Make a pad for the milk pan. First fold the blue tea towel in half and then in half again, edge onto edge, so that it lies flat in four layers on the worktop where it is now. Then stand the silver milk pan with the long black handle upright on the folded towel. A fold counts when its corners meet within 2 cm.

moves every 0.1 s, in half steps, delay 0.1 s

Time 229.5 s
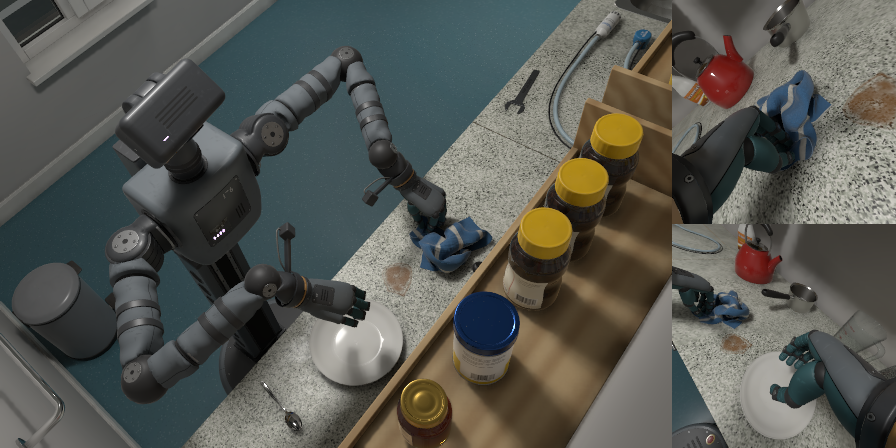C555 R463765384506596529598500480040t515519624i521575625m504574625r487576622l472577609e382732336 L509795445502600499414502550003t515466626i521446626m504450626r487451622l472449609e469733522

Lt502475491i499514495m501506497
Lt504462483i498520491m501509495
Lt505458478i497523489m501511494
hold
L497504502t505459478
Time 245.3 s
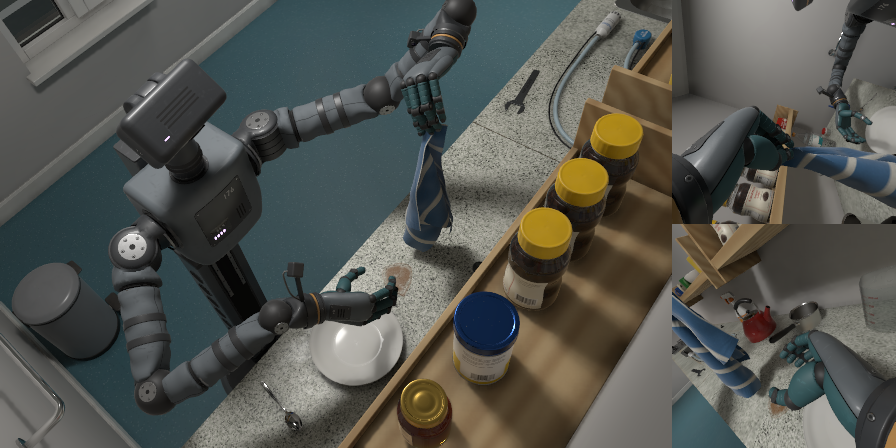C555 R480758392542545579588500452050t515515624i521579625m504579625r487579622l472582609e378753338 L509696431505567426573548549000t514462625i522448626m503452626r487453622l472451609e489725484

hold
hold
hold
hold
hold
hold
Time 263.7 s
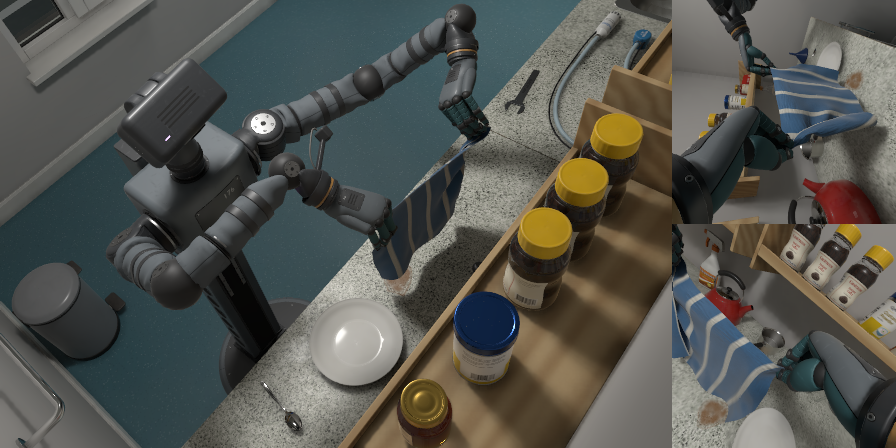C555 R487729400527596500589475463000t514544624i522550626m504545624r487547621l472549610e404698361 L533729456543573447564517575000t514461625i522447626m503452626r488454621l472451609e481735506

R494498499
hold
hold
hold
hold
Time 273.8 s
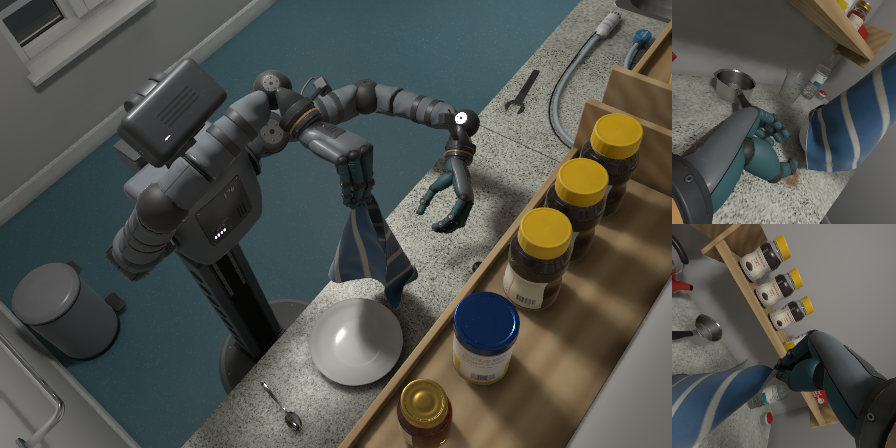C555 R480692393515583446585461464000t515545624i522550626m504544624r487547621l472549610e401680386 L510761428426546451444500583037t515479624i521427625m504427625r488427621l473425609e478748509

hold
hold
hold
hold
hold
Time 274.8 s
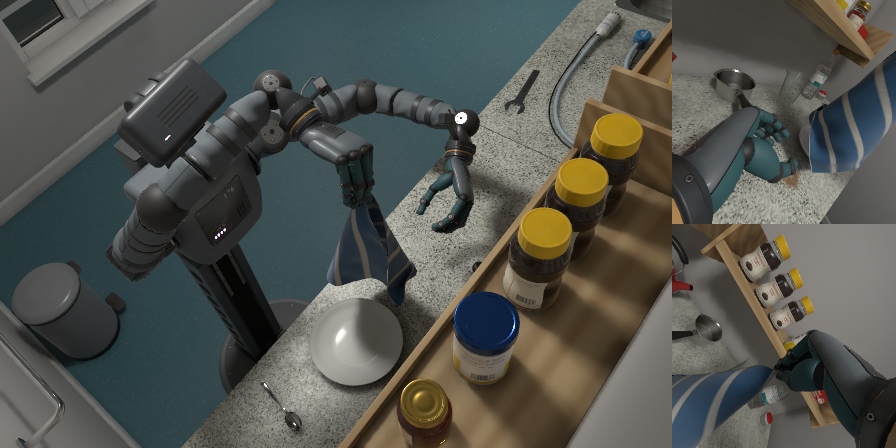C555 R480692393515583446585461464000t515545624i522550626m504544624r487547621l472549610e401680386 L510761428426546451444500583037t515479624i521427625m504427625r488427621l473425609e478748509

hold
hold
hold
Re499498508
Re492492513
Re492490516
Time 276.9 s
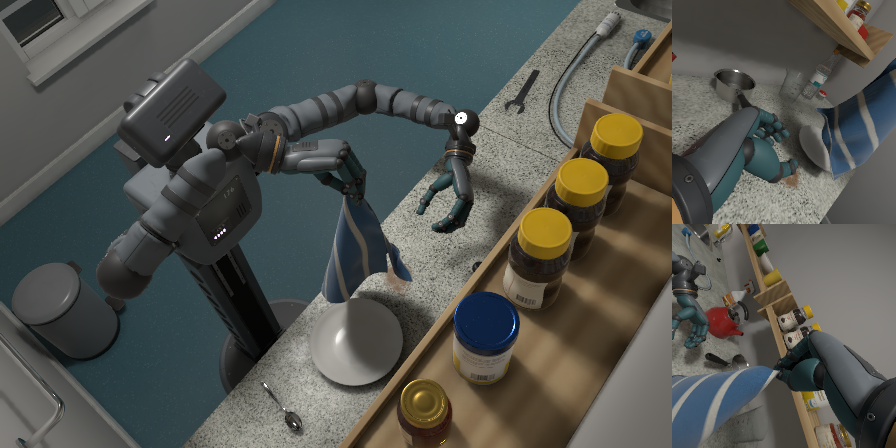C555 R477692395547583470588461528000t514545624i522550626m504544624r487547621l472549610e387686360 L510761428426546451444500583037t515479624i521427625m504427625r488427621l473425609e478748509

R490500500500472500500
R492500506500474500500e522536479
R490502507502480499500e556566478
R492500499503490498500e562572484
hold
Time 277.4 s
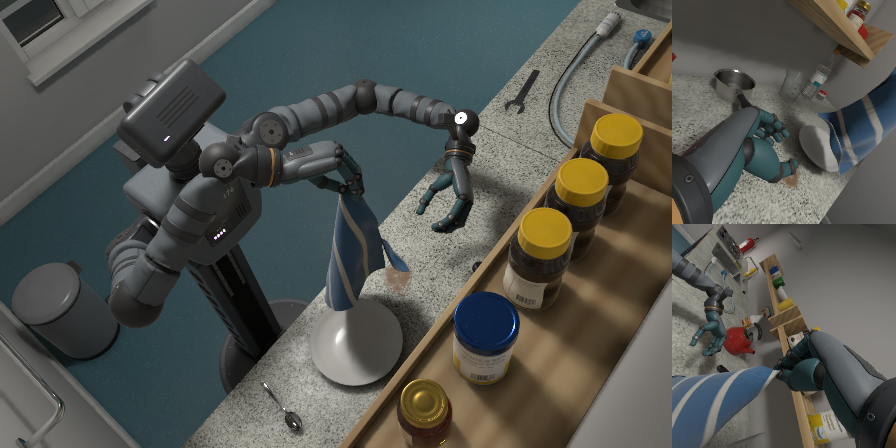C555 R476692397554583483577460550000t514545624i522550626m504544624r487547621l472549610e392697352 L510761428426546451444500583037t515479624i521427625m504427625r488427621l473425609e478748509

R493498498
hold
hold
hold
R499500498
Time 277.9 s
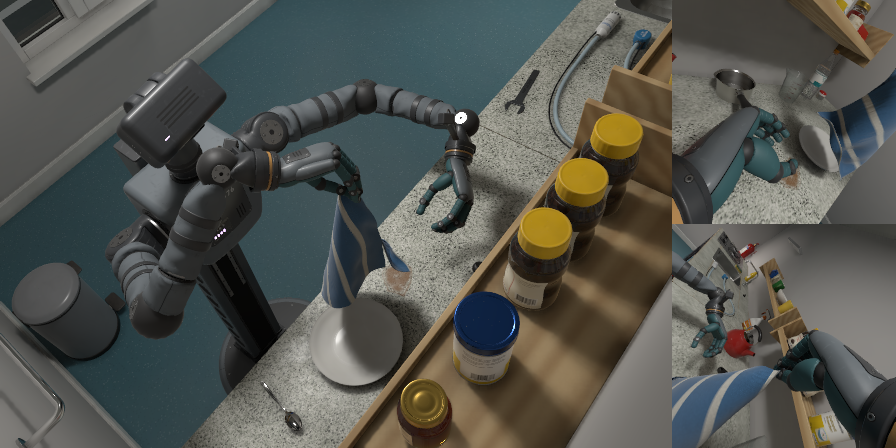C555 R475692396554582484576459550000t514545624i522550626m504544624r487547621l472549610e396702351 L510761428426546451444500583037t515479624i521427625m504427625r488427621l473425609e478748509

hold
hold
hold
hold
hold
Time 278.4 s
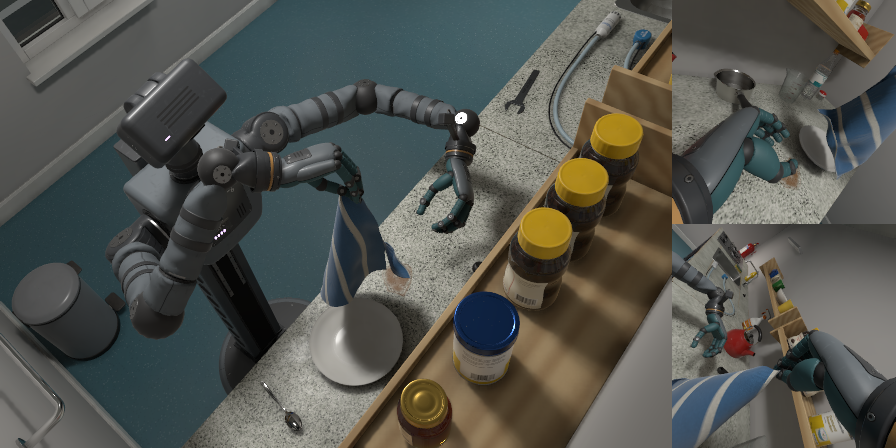C555 R476692396554582484576459550000t514545624i522550626m504544624r487547621l472549610e396702351 L510761428426546451444500583037t515479624i521427625m504427625r488427621l473425609e478748509

hold
hold
hold
hold
hold
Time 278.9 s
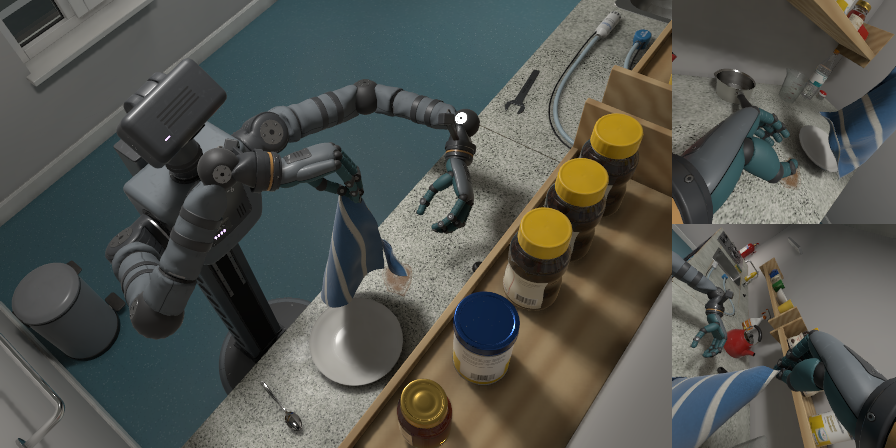C555 R476692396554582484576459550000t514545624i522550626m504544624r487547621l472549610e396702351 L510761428426546451444500583037t515479624i521427625m504427625r488427621l473425609e478748509

hold
hold
hold
hold
hold
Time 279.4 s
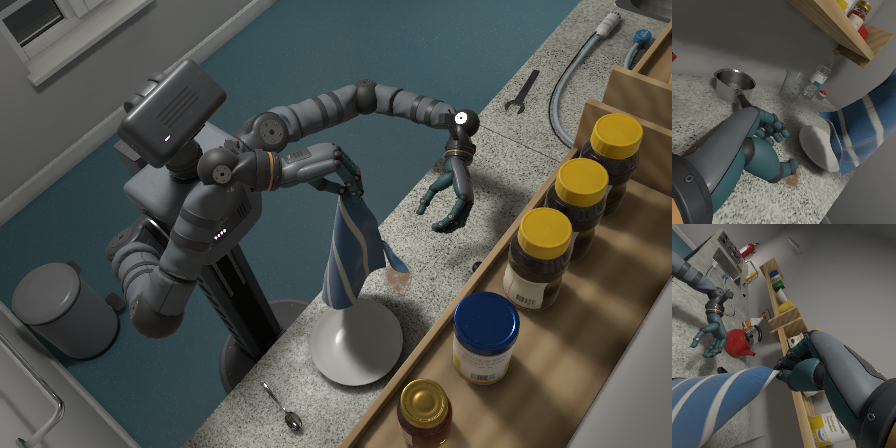C555 R476692396554582484576459550000t514545624i522550626m504544624r487547621l472549610e396702351 L510761428426546451444500583037t515479624i521427625m504427625r488427621l473425609e478748509

hold
hold
hold
L494498495506496508500t500503500i500497500m500497500r500497500l500497500
L492496489513492518500
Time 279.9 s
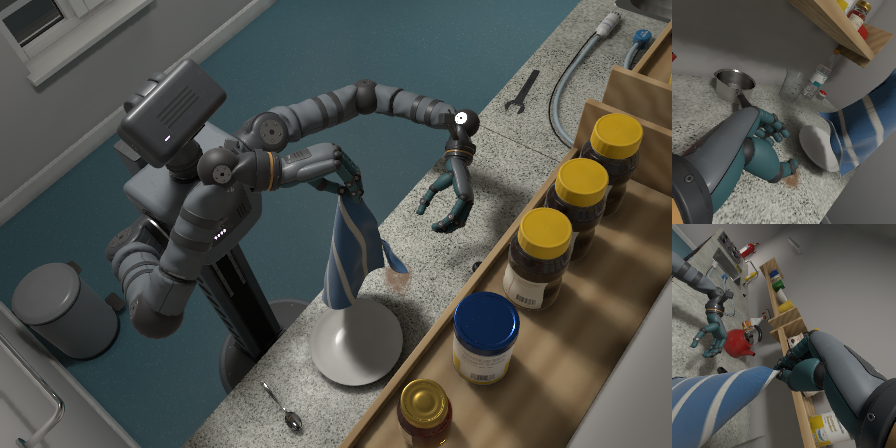C555 R476692396554582484576459550000t514545624i522550626m504544624r487547621l472549610e396702351 L510761428426546451444500583037t515479624i521427625m504427625r488427621l473425609e478748509

L492496486517490522500i500498500
L491496484519490526500
L491496484519490526500
L491496484519488526500
L491494484520488527500
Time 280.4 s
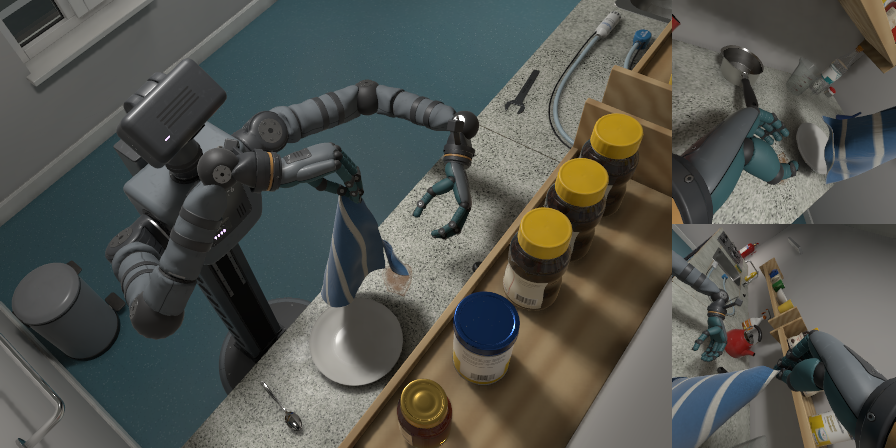C555 R476692396554582484576459550000t514545624i522550626m504544624r487547621l472549610e396702351 L508760424422537450440474576042t515482624i521425625m504424625r488424621l473423609e479747507

L491494484520490527500
L491496484520490527500
L491496484520488527500
L491496484519488526500
L490494483519490526500
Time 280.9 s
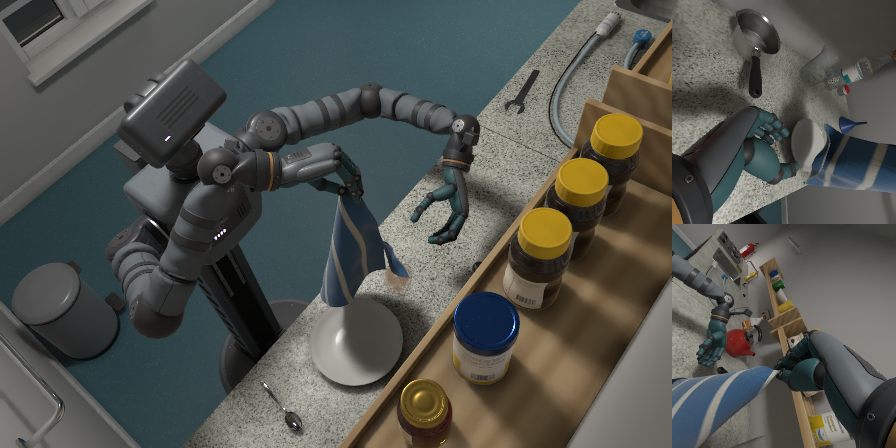C555 R476692396554582484576459550000t514545624i522550626m504544624r487547621l472549610e396702351 L507759419419526448443445561042t515482624i521425625m504424625r488424621l473423609e482747503

L491496484520490527500
L489494486520488527500
L489496486519488526500
L491494484517490527500
L491496484519490528500
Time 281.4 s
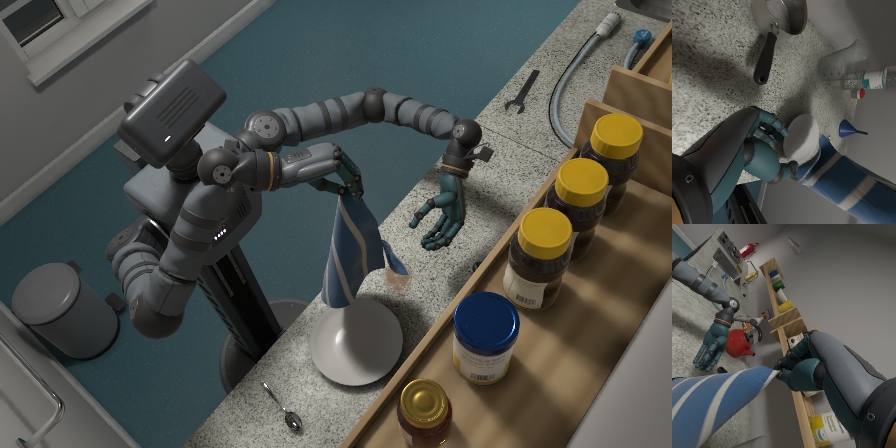C555 R476692396554582484576459550000t514545624i522550626m504544624r487547621l472549610e396702351 L505758415419516443455422542042t515482624i521425625m504424625r488424621l473423609e484746499

L489496486520488527500
L489494486519488526500
L489494486519490526500
L488494484520490527500
L490496483520490527500
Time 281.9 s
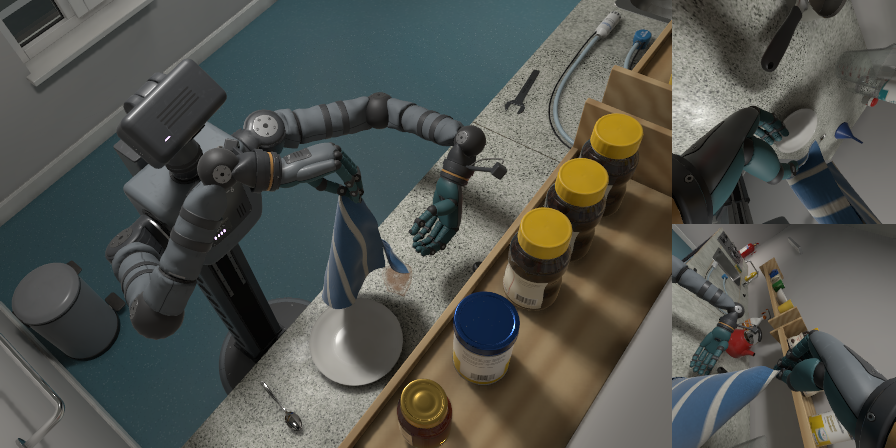C555 R476692396554582484576459550000t514545624i522550626m504544624r487547621l472549610e396702351 L503756410423506437474406522042t515482624i521425625m504424625r488424621l473423609e486745493

L489496486519490526500
L490494487518490524500e506490481
L492494489514492519500
L491496492511494514500
L494498495506496508500
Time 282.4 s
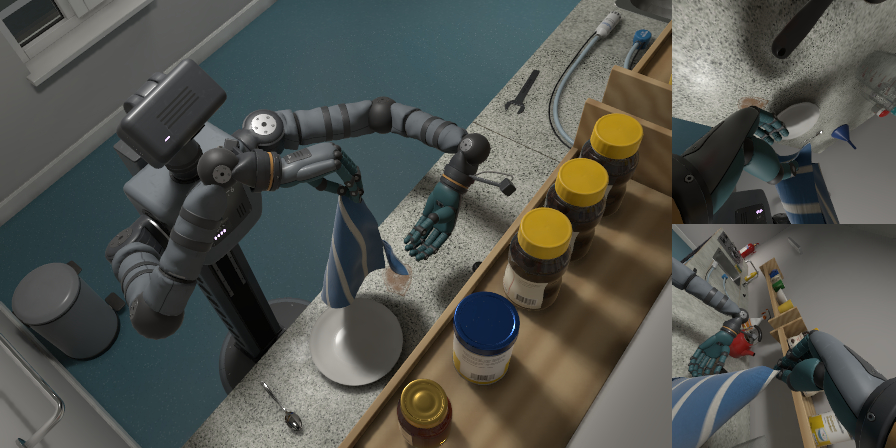C555 R476692396554582484576459550000t514545624i522550626m504544624r487547621l472549610e396702352 L502755406428500430496400503042t515482624i521425625m504424625r488424621l473423609e488744488

hold
hold
L496500501500500500500
L494500499
L485500494
L476500488
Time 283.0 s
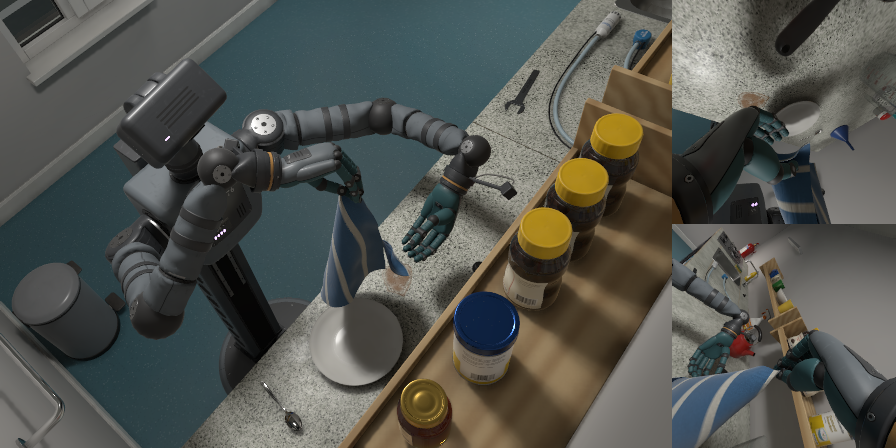C555 R476692396554582484576459550000t514545624i522550626m504544624r487547621l472549610e396702351 L501755405430500429500400500042t515482624i521425625m504424625r488424621l473423609e488744487

L472500486
L474500485
L475500483
L474500482
L473500480
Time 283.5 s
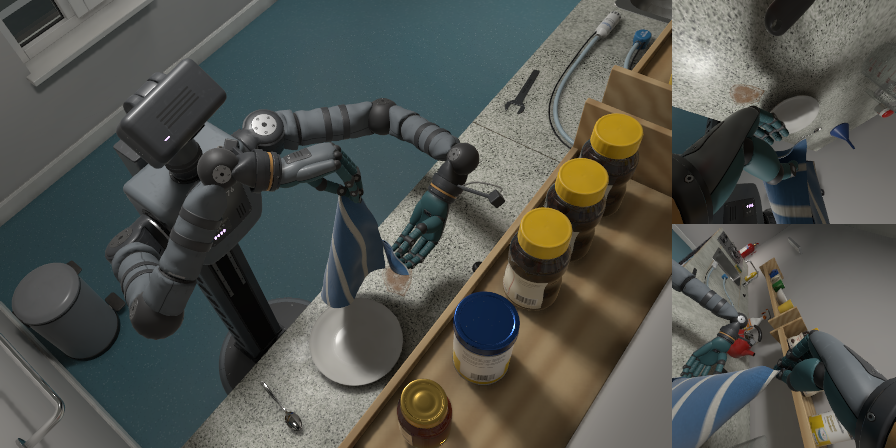C555 R476692396554582484576459550000t514545624i522550626m504544624r487547621l472549610e396702351 L495755401430500429500400500042t515482624i521425625m504424625r488424621l473423609e488745488

L476498481
L478498481
L481498484
L488500491
hold
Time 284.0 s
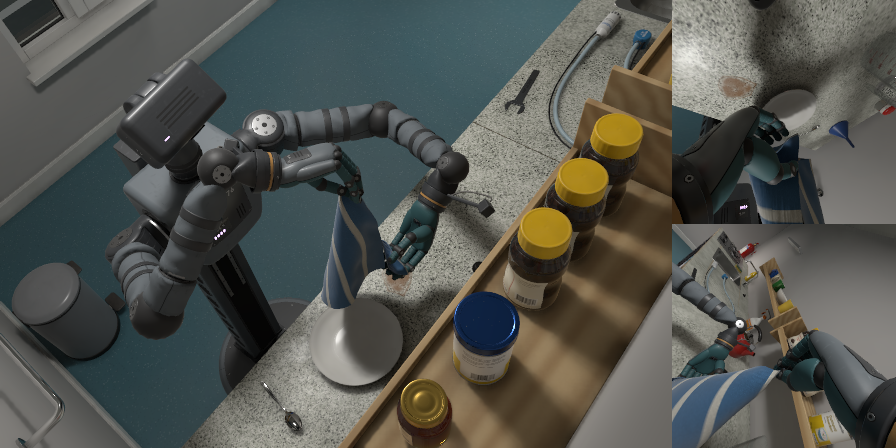C555 R476692396554582484576459550000t514545624i522550626m504544624r487547621l472549610e396702351 L490755396430500429500400500042t515482624i521425625m504424625r488424621l473423609e488746487

hold
hold
L496498501
hold
hold
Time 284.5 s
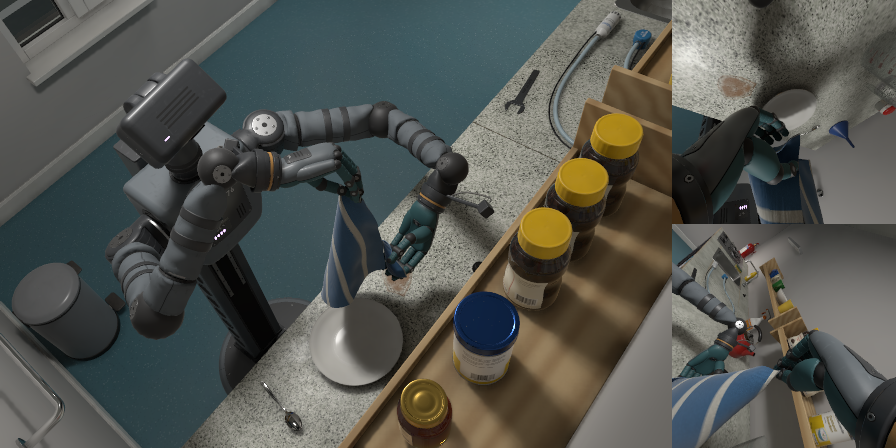C555 R476692396554582484576459550000t514545624i522550626m504544624r487547621l472549610e396702352 L489755396429500429500400500042t515482624i521425625m504424625r488424621l473423609e488746486

hold
hold
hold
hold
hold
hold
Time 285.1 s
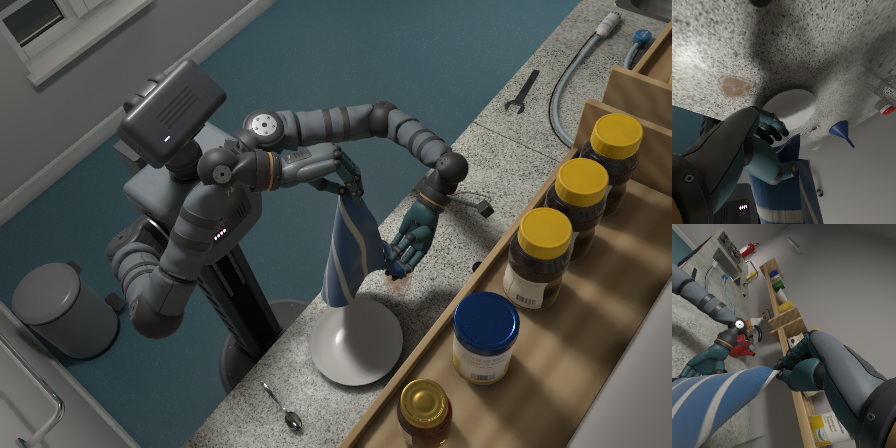C555 R476692396554582484576459550000t514545624i522550626m504544624r487547621l472549610e396702352 L489755396430500429500400500042t515482624i521425625m504424625r488424621l473423609e488746487

hold
hold
hold
hold
L494500499492500509500t500497500i500502500m500503500r500503500l500502500
L492500496483498518500t500495500m500501500r500506500l500505500
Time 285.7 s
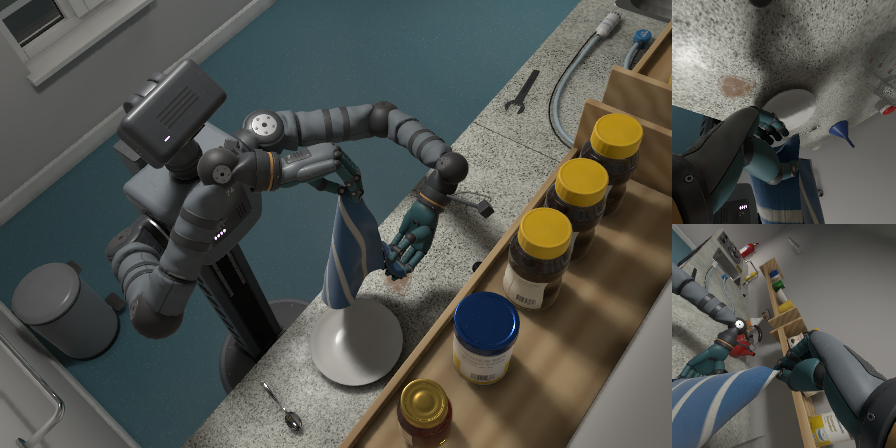C555 R476692396554582484576459550000t514545624i522550626m504544624r487547621l472549610e396702351 L489755396429498429501400501042t515482624i521425625m504424625r488424621l473423609e488746487

L491500494478498521500t501487498i500506499m500503499l500505500
L491498494477498522500t500498500i500501500m500501500r500502500l500502500
L491498494477496519500t500492498i500505499m500504499r500503500l500504500
L492500496480496517500t499506501i500499501m500500501r500498500l500498500
L493500498490498510500
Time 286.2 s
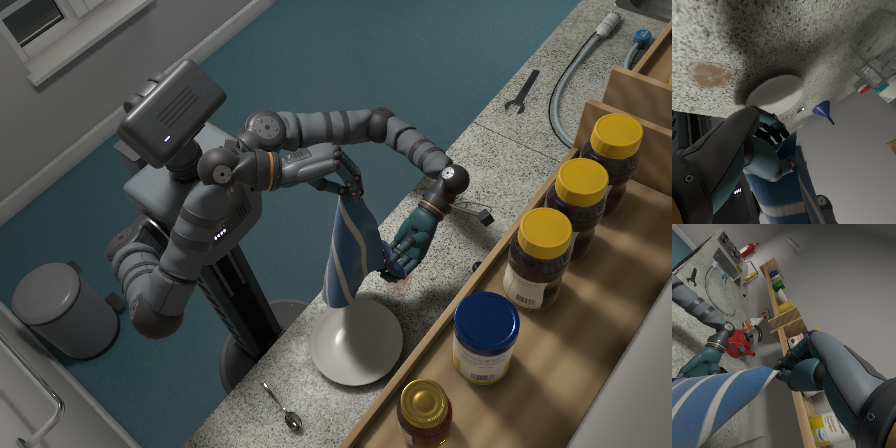C555 R476692396554582484576459550000t514545624i522550626m504544624r487547621l472549610e396702352 L488754395434470431520405522028t515472623i521430625m504429625r488430621l473429609e486752489

L496498498497500502500r500497500
Li500499500
hold
Lt500497500i500504500m500504500r500503500l500502500
Lt500495500i500506500m500506500r500505500l500504500
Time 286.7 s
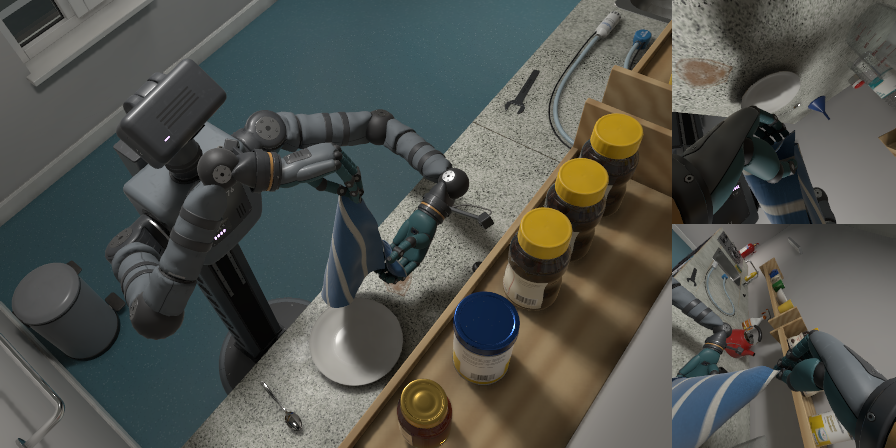C555 R476692396554582484576459550000t514545624i522550626m504544624r487547621l472549610e396702351 L488754395436466431523406525036t515478624i521428626m504427626r488427621l473425609e485754489

hold
Lt500496500i500506500m500506500r500505500l500504500
Lt500496500i500506500m500506500r500505500l500505500
Lt500496500i500506500m500506500r500505500l500505500
Lt500496500i500506499m500506499r500505500l500506500
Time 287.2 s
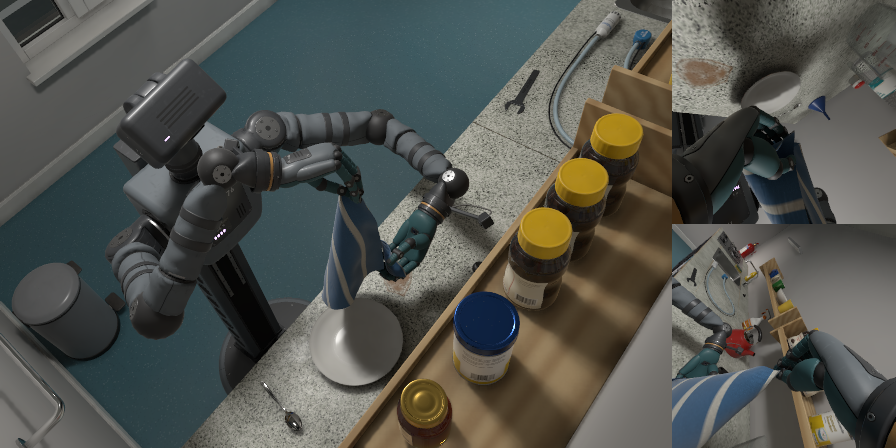C555 R476692396554582484576459550000t514545624i522550626m504544624r487547621l472549610e396702352 L488754395435466431523406525020t515472624i521437626m504437626r488435621l472432610e485754489

Lt500496500i500506499m500506499r500505500l500506500
Lt500496500i500505500m500506500r500505500l500506500
Lt500496500i500504500r500505500l500506500
Lt500496500i500504500m500505500r500505500l500506500
Lt500496500i500505500m500505500r500505500l500506500
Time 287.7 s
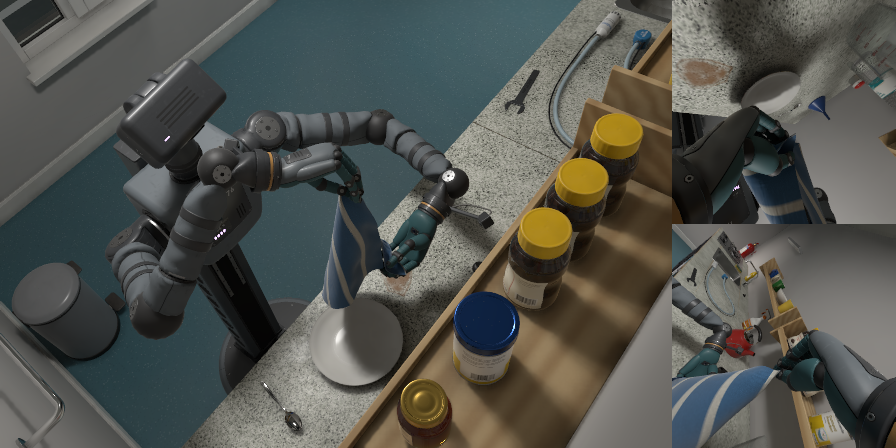C555 R476692396554582484576459550000t514545624i522550626m504544624r487547621l472549610e396702352 L488754395435466431523406524006t515466624i521445625m504445626r488443622l472441610e485754489

Lt500496500m500505500r500505500l500506500
Lt500495500i500505500m500505500r500505500l500506500
Lt500494500i500506499m500505500r500505500l501505500
Lt500493499m500504499r500505500
Lt501488497i499507498m500505498
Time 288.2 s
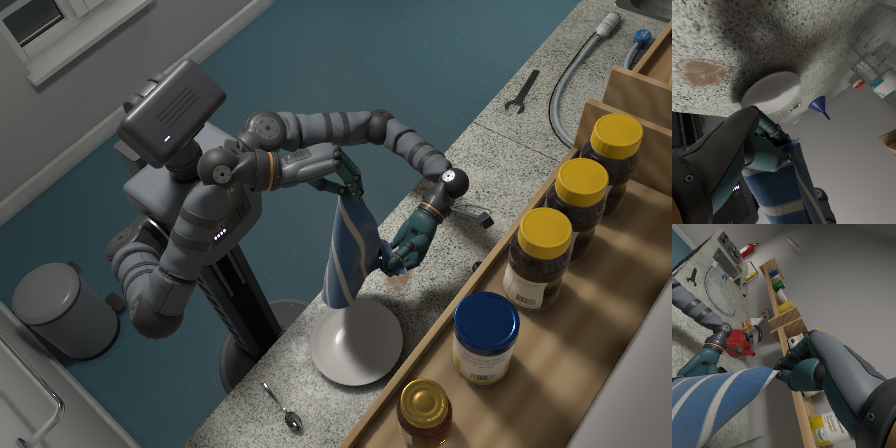C555 R476692396554582484576459550000t514545624i522550626m504544624r487547621l472549610e396702352 L488754395435466431523406524000t515464626i522449626m504450627r488451622l472450610e485754489

Lt503472489i498514494m501510495
Lt505460480i497521490m501513492
Lt505458478i496523489m502514492
hold
hold
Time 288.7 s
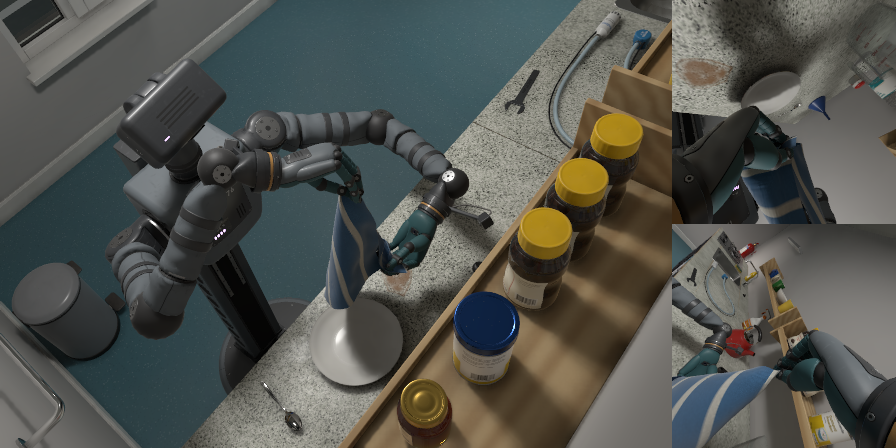C555 R476692396554582484576459550000t514545624i522550626m504544624r487547621l472549610e396702352 L488754395435466431523406524000t515460625i521451625m504449627r488453622l473451610e485754489

hold
Lm504514492
hold
hold
Lt506462479
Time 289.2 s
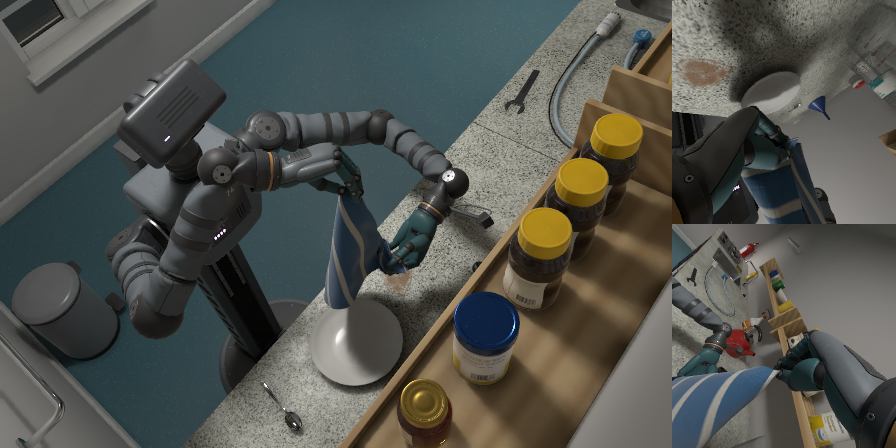C555 R476692396554582484576459550000t514545624i522550626m504544624r487547621l472549610e396702352 L488754395435466431523406524000t514460625i521451625m503449627r488453622l473451610e485754489

hold
hold
hold
hold
hold
hold
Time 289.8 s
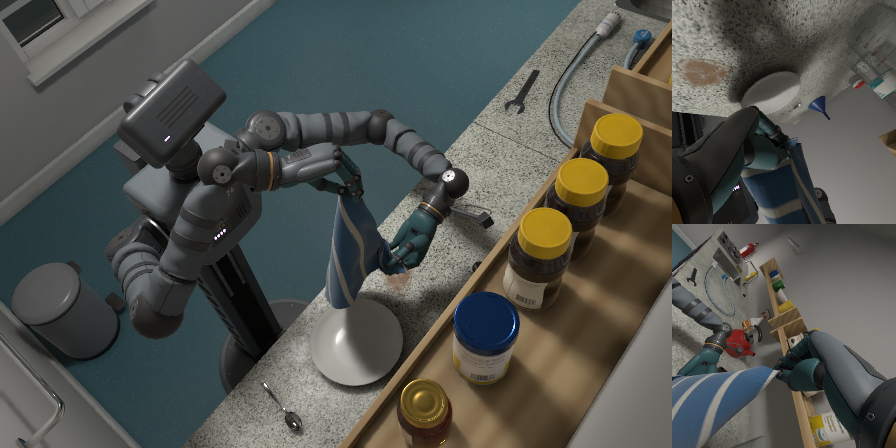C555 R476692396554582484576459550000t514545624i522550626m504544624r487547621l472549610e396702352 L488754395435466431523406524000t514460625i521451625m503449627r488453622l473451610e485754489

hold
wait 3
R501504502500502503500 L512496519500496497500
R508510504501504504500 L526494538501492494500
R510512507504506505500 L534492549501490494500
R509514506505510504500 L538490554501488494500
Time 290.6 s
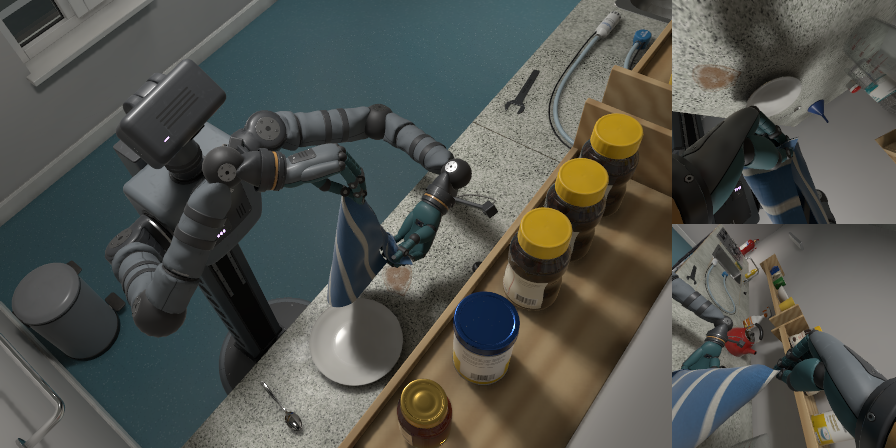C555 R477694397552584484578461548000t514545624i522550626m504544624r487547621l472549610e397701352 L492753400437468429520405525000t514460625i521451625m503449627r488453622l473451610e485753492

R508516504505512504500 L541488555501488492500
R506516505505512504500 L541488555501488492500e495478526
R506514505505512504500 L541488555500488493500e493480525
R508514507506512505500 L539488556500488493500e494482522
R509514506506512505500 L538486554501488492500
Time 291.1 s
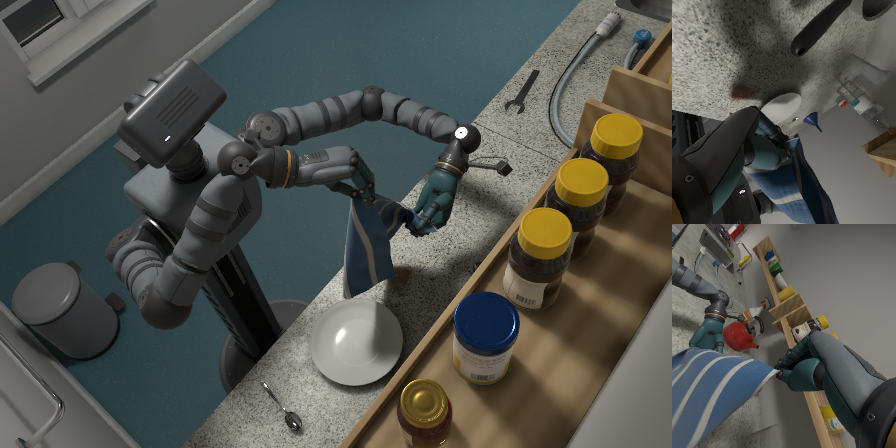C555 R480698398547587482585462537000t515545624i522550626m504544624r487547621l472549610e399701355 L505751415444473422510404526000t514460625i521451625m503449627r488453622l473451610e482747502

R509516506507512502500 L538482554501488492500
R510520507508514504500 L537476553502486489500
R513524510509516506500 L535474554502484486500
R514526512510518507500 L535472554504482485500
R515526514510518507500 L534468552504482485500
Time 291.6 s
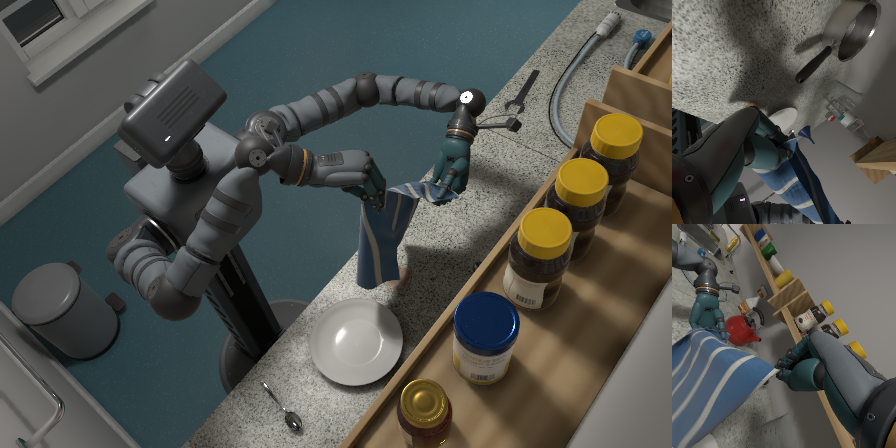C555 R484704401540590483591464522000t515545624i522551626m504544624r487547621l472549610e403700358 L517745430453480414497403525000t514460625i521452625m503449627r488453622l473451610e479742508

R514524512510518507500 L531466552502482486500
R513524510510518507500 L530466550502482486500
R514526512510518507500 L530464550504480485500
R514528512510518507500 L529462549504480485500
R516530511513522508500 L529462549504480482500
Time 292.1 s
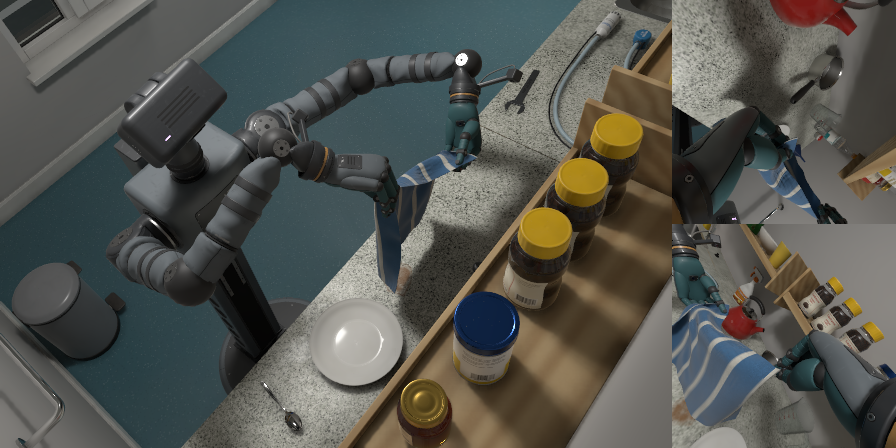C555 R489712404530594486595470502000t515545624i522551626m504544624r487547621l472549610e408700364 L528736444467488406479404520000t513460625i521452625m503450627r488453622l473451610e476737514

R517534512516526508500 L526462545506478478500
R515536514518528507500e518496531 L522460543508476477500
R515534514516528505500e514488532 L520462540506478478500
R510526510514522505500m501493496e510488530 L515468534505482479500
R506520508511516504500e506490525 L509476523504486485500
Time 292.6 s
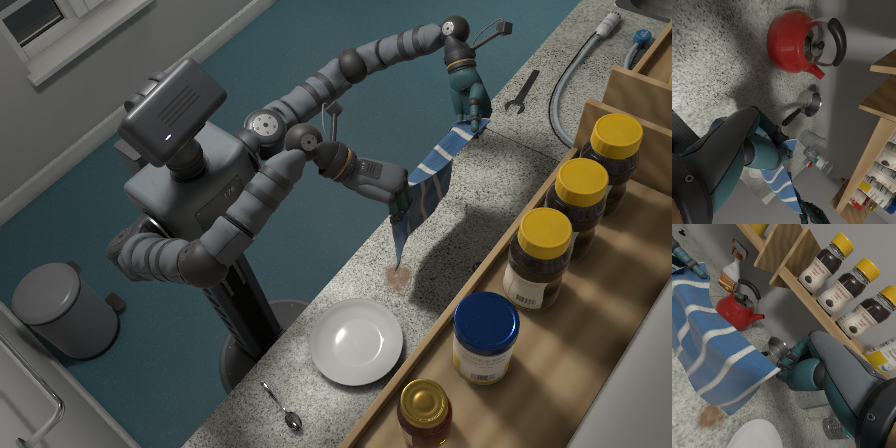C555 R494722408521598495594479475000t515546624i522551626m504543624r487547621l472549610e413699371 L537726456486498401457410508000t513460625i521452625m504450627r488453622l473451610e472733519

R502512503506510501500e505494516 L503486510502492493500
L498494501500496497500
R496500498500500500500
hold
L496500501
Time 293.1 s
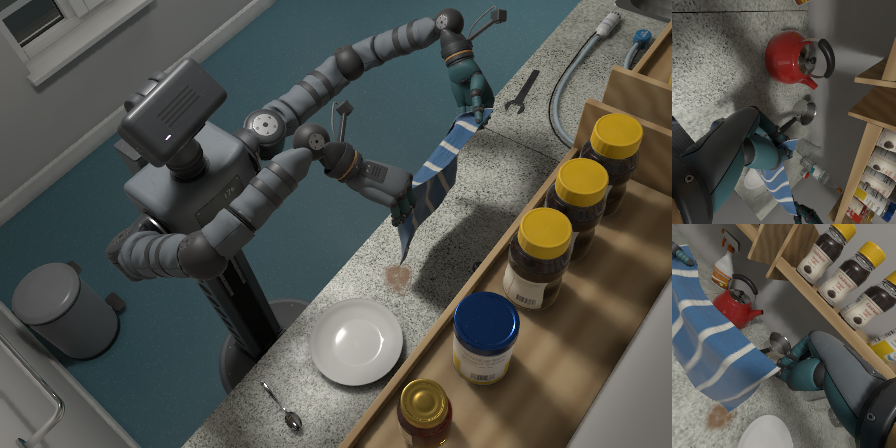C555 R495724409519598497593481468000t516546624i523552626m506544624r487547621l472549610e413697374 L538724458491500400452412504000t513460625i521453625m504450627r488453622l473451610e470732520

hold
hold
hold
hold
hold
